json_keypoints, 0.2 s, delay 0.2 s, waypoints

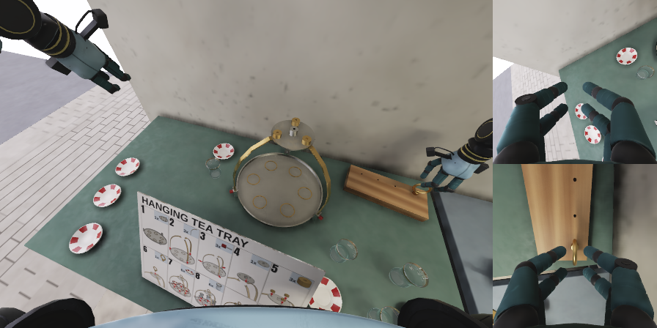R 459 -625 108, 0 0 -100, 88 -47 0, 24, tips 19 -20 131, 19 20 131, -19 20 131, -19 -20 131. L 579 325 409, 64 0 -77, -54 -71 -45, 21, tips 19 18 131, 19 -18 131, -19 -18 131, -19 18 131. Base. Head 0 52. Camera 128 -1 634, 61 0 -79, 0 -100 0
{"right": {"points": [458.3, -625.1, 227.7, 439.2, -614.8, 107.7, 477.8, -635.1, 107.7], "thumb": [18.7, -19.7, 131.0], "index": [18.6, 20.1, 130.7], "middle": [-18.6, 20.2, 130.9], "ring": [-18.6, -20.0, 130.9]}, "left": {"points": [502.4, 325.2, 501.4, 568.3, 311.1, 400.1, 590.3, 339.7, 418.5], "thumb": [19.1, 18.5, 131.0], "index": [18.6, -18.2, 131.2], "middle": [-18.6, -18.3, 130.6], "ring": [-18.6, 17.6, 130.8]}, "base": [0.0, 0.0, 0.000], "head": [-0.001, 0.909]}

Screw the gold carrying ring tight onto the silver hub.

{"right": {"points": [457.5, -625.2, 205.3, 438.5, -615.0, 85.2, 477.1, -635.4, 85.3], "thumb": [18.7, -20.2, 130.6], "index": [18.6, 20.4, 130.8], "middle": [-18.6, 20.5, 131.0], "ring": [-18.6, -19.6, 131.0]}, "left": {"points": [502.1, 326.0, 501.4, 567.9, 311.8, 400.0, 590.0, 340.5, 418.4], "thumb": [19.1, 18.6, 131.1], "index": [18.6, -18.9, 131.3], "middle": [-18.6, -18.9, 130.6], "ring": [-18.6, 17.6, 130.9]}, "base": [-0.1, -0.4, 0.000], "head": [0.001, 0.917]}
